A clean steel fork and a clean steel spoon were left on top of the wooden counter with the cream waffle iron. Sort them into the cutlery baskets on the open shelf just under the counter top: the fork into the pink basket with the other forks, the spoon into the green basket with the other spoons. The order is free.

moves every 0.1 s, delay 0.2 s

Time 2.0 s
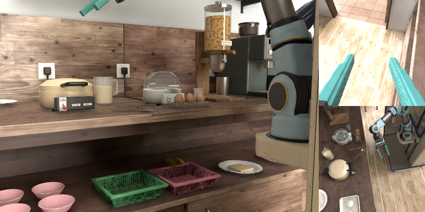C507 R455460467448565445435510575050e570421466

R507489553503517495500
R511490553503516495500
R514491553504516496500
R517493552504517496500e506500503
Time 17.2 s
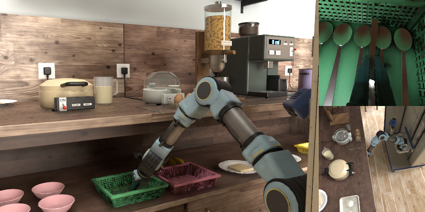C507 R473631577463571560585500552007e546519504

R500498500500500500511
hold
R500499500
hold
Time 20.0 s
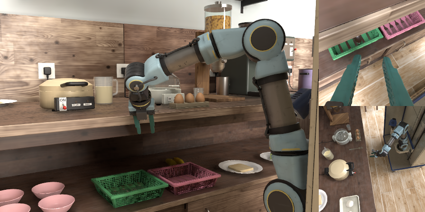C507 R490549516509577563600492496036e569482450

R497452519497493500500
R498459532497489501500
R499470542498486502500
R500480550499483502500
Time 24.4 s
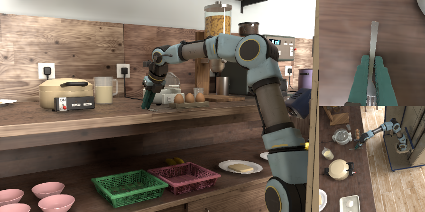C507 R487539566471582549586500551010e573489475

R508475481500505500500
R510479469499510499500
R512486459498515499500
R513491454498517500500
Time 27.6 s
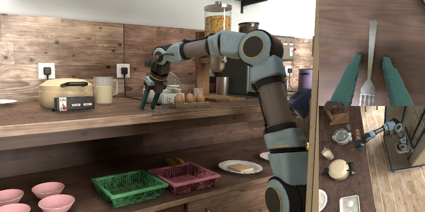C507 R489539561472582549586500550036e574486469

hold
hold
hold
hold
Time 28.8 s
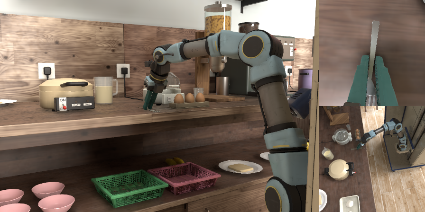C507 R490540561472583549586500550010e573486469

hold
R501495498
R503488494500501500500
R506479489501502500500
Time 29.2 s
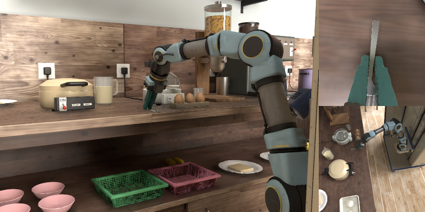C507 R490539561472583548586500550010e574486469

R510476482502504500500
R515483471503510500500
R518492462504515500500
R519498460504517499500
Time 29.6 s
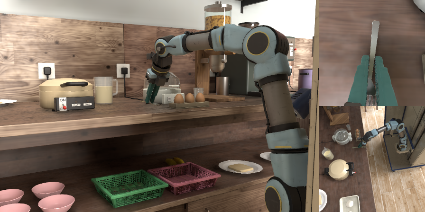C507 R494531553476581553590499543010e576483458

R520501461504517499500
R519502461504518498500
R519503461504518498500
R520506463504518498500
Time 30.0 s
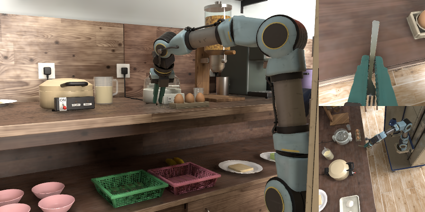C507 R503531535492577563598495518010e579480441

R521509466503517498500
R521517471504517498500
R523525476505518498500
R523535488504515500500
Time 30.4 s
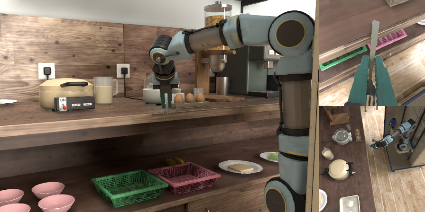C507 R512535520512573568599493491010e582480432

R521543500504512502500
R517547511504508503500
R513546518504504503500
R512544523504502503500
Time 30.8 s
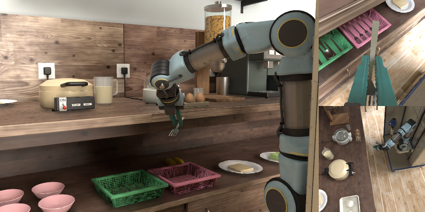C507 R521553519523568570596496473010e581480434

R511544525504501503500
R511543526505500503500
R511542528506498503500e492505537
R511540529506497502500
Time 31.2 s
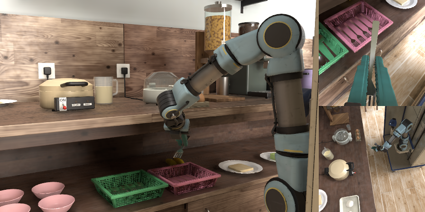C507 R526573530522564574596502471010e576481446

R512538531507496501500
R511534531508495499500
R511530532509494498500
R509526535509491498500
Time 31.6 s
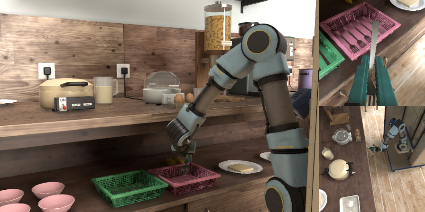C507 R531590543516556581597505477010e572485465

R507523539508489497500
R505520544507488497500e506521542
R503516547504487498500e513519537
R501510543502487498500
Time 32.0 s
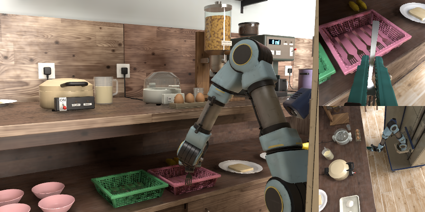C507 R534602560505546589600503492010e571494484

R499505536500488498500
R498502527500491498500e506504508
R498499518500494499500e498501501
R499498509
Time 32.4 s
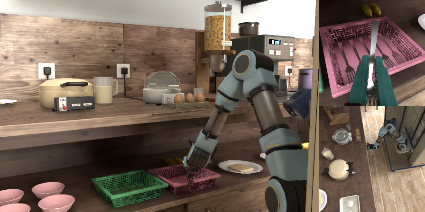C507 R534606576491545589600501509010e575499493

hold
hold
R500499500
R500499502
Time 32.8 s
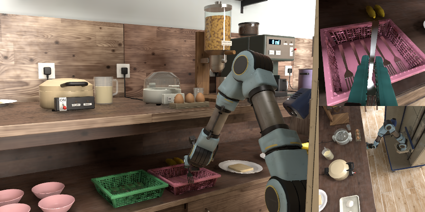C507 R533605579489545588599500512010e575499493

R499499511
R497498522499500500500
R496498533
R496500540499500500500
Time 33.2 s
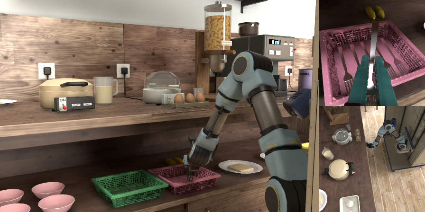C507 R533605584490546588599500512010e575500495

R496504542497500499500
R496511538495499499500
R497525526491499499500
R498536514488500499500
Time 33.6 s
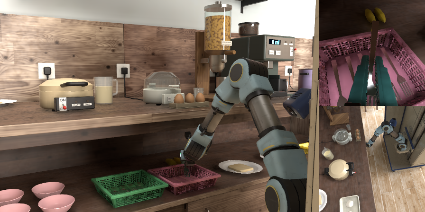C507 R530608601490550586599500512010e573506502

R499537505488500499500
R500532501489500499500
R500525500491500499500
R500518499493500499500
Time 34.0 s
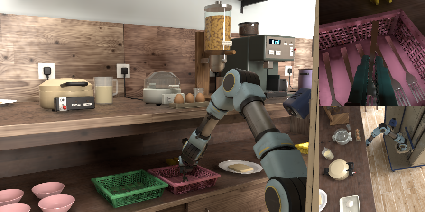C507 R530624605491565576599500512010e569514509

R501512499495500500500
R500508499497500500500
hold
R500500500
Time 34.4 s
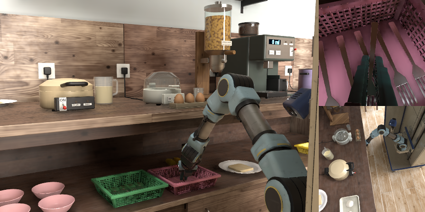C507 R530630605491571570599500512010e565516510

hold
hold
R500499500500500500510
R500499500500500500508
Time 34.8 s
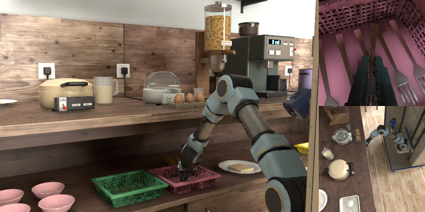C507 R530630605492571570599500512010e565516510

hold
hold
R501498499501500500500
R501489495504500500500
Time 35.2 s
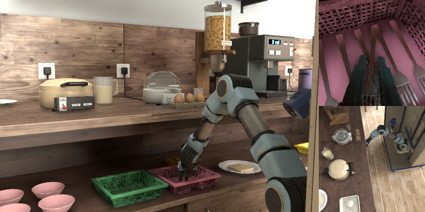C507 R530630605492571570599500512018e565516510

R502478491506500501500
R503467486509500501500
R505462480511500501500
R509466472509501501500
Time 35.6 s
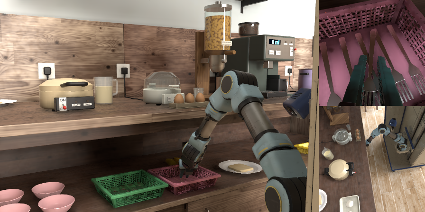C507 R531622601491564576599500512018e570511506

R514473466505502500540
R518483462500502500540
R521492459497502500540
R522496459495503500540e501479469
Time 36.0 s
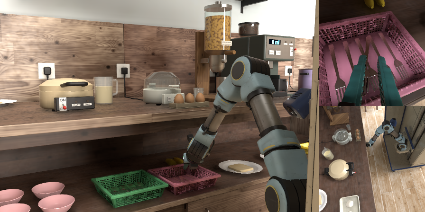C507 R537610587492558581600500510028e576500495

R521496460495503499540e496480467
R518496464496502499535e499484471
R515498471496502500500
R512499479497502500500
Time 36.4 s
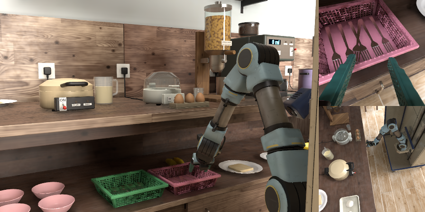C507 R545608570495563578600500507064e576491482

R508498487
R504499493499501500500
hold
hold
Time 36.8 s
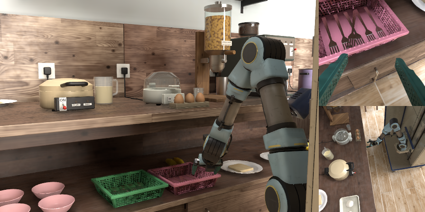C507 R549607563497565576600500504080e578489476

hold
hold
hold
hold
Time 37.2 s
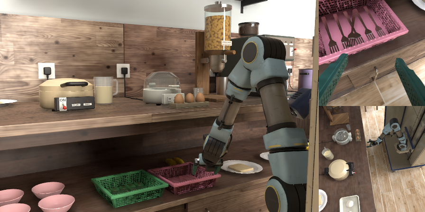C507 R549608563497565576600500504080e577489476

R500499501
hold
hold
hold
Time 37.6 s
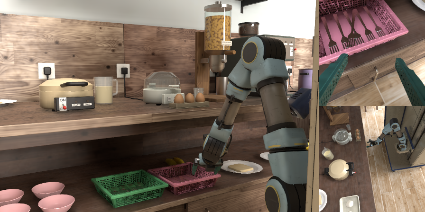C507 R549607563497565576600500504080e577489476

hold
hold
hold
hold
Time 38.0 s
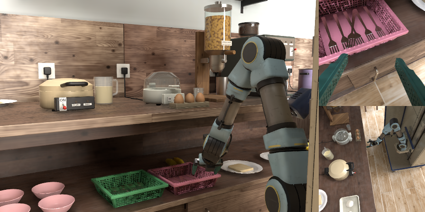C507 R549607563497565576600500504080e577489476

hold
hold
hold
hold
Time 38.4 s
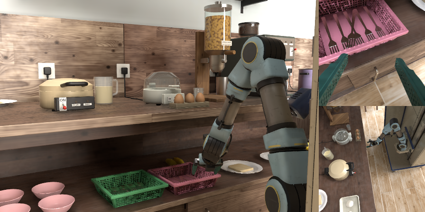C507 R549607563497565576600500504080e577489476

hold
hold
hold
hold
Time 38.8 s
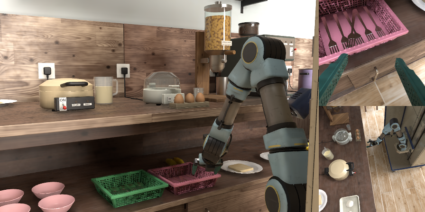C507 R549607563497565576600500504080e577489476

hold
hold
hold
hold
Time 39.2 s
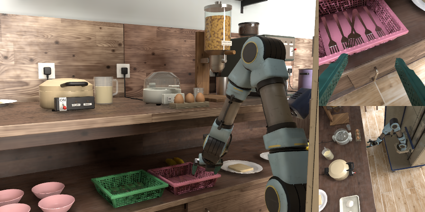C507 R549607563497565576600500504080e577489476

done
